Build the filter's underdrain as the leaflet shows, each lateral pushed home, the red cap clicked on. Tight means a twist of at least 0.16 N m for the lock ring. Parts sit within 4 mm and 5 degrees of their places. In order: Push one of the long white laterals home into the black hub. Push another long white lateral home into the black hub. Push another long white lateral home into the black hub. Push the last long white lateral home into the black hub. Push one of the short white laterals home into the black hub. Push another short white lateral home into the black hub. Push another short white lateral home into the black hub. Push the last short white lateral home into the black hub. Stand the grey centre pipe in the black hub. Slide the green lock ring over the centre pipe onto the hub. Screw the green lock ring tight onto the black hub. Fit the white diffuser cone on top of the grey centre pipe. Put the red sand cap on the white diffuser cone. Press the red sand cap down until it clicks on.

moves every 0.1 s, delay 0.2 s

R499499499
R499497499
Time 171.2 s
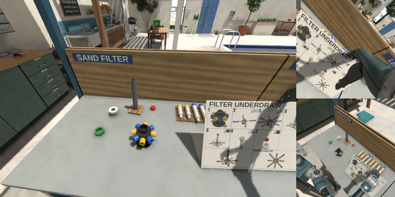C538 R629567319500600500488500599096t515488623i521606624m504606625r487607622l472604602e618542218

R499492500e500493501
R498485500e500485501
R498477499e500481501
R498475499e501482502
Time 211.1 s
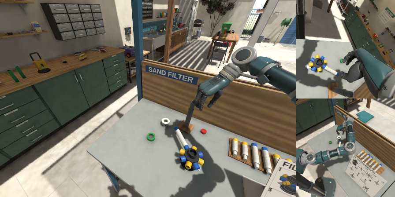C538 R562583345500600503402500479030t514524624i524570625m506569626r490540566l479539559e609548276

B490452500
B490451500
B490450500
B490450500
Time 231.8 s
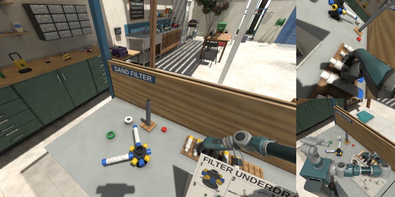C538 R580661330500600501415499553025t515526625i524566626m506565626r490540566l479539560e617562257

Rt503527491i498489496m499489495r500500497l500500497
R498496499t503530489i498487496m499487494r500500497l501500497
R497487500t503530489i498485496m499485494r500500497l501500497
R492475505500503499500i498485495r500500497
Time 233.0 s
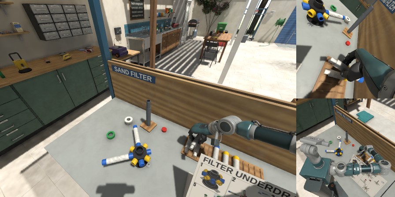C538 R563643342508600499429507570021t515528625i523564626m506564626r490541557l479540552e615559263

R447499502498521492500e473502545
R441501494497523492500r500502499l500501499e467501549
R439502484497523492500
R443505476497522493500
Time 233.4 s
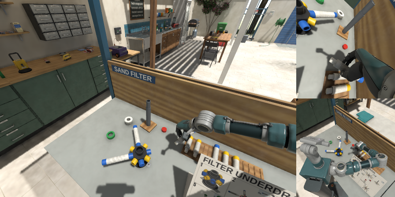C538 R545642346517598493450514586021t515528625i523564626m506564626r490541557l478541552e607559278

R453507474497519494500
R466511477497514496500
R478512483498508498500
R488511489499505499500
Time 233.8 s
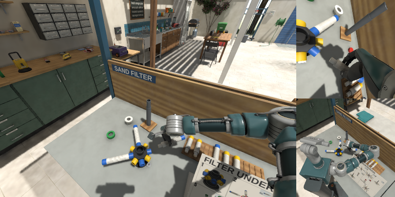C538 R524643338522596483479522595021t515528625i523564626m506564626r490543556l478542551e592562297

hold
R498502498
hold
hold
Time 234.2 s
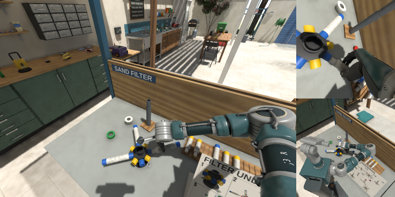C538 R517647334523595479488524596021t515528625i523564626m506564626r490543556l478542551e585565301

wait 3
R497500499500500498500
R496500500500500497500e491497506
R495500500
R496499499
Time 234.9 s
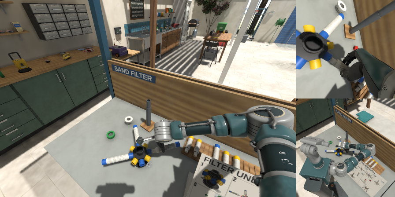C538 R517648334524595479488524596021t515528625i523564626m506564626r490543556l478542551e585565302

R497498498
R498496498
R498498499500499503500
R498502499499499506500
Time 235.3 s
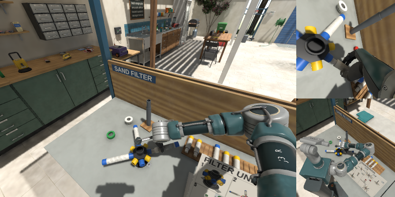C538 R516648334525595479489524596021t515528625i523564626m506564626r490543556l478542551e583565303

R497506499498498510500
R495506499497498513500
R490505498498498511500t502529489i499487496
R488503497499499507500
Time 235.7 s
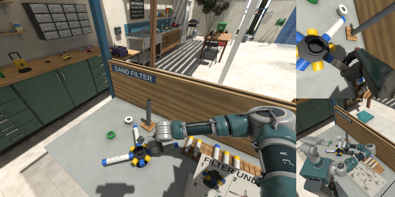C538 R515649334516596478484525596021t514528624i523564626m506564626r490543556l478542551e586566301

R489501497
R493500497
hold
hold
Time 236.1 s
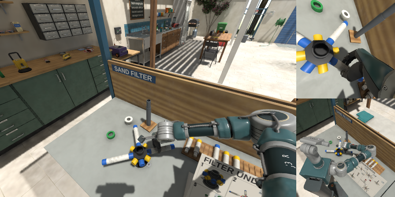C538 R511650334508597476481525595021t513528624i524564626m506564626r490543556l478542551e587568300

R497500498500499500500t503522493i498490497m499488495
Rt501508498i499496499m500496498
Rt500499500i500501500m500501500
Rt500499500i501501500m500501500
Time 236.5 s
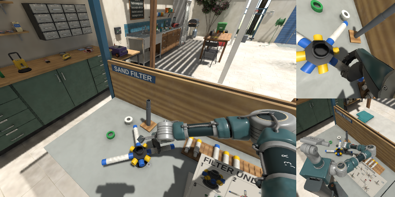C538 R510650334508597477480525595022t513527624i524564626m506565626r490543556l478542551e587568300

Rt500499500i500502500m500502500
Rt501499500i500502500m500502500
Rt501497500i500504500m500505500r500499501l500499501
Rt502498500m500503500r500499502
